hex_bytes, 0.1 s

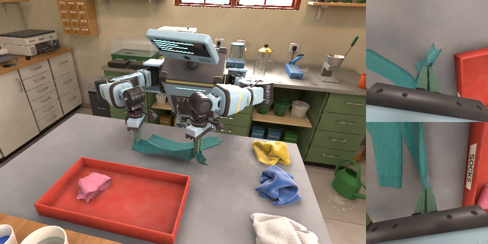R -192 584 846, 0 100 0, -12 0 -99, 3. L 73 565 753, 1 100 0, -63 0 -78, 2. Base. Camera 1476, 1 50 86, 100 -2 0

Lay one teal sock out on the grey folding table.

80C7C17A98077FF832F8F7E877479E7F9806740FE6800800800
